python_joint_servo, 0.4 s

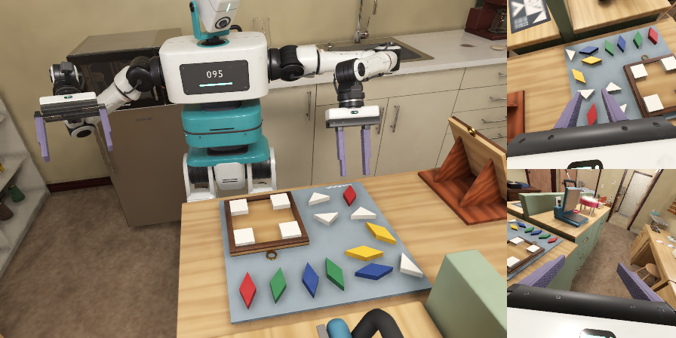R joints -7 56 45 141 -101 76 4, 433 -322 269, 84 31 -44, 40 -91 11, 128. L joints -31 88 42 134 -105 75 44, 430 361 144, 53 0 -85, 0 -100 0, 49. Torso joints 355. Base. Camera 1144 90 669, -82 1 -57, 5 100 -6
right.servo_j([-0.119, 0.982, 0.793, 2.466, -1.766, 1.322, 0.077])
right.gripper.move(0.128)
left.servo_j([-0.541, 1.543, 0.731, 2.336, -1.836, 1.316, 0.776])
left.gripper.move(0.049)
torso.move(0.355)
base.move(0.000, 0.000, 0.000)

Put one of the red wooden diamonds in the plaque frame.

right.servo_j([-0.119, 0.982, 0.792, 2.466, -1.768, 1.322, 0.078])
left.servo_j([-0.539, 1.264, 0.785, 2.378, -1.844, 1.362, 0.419])
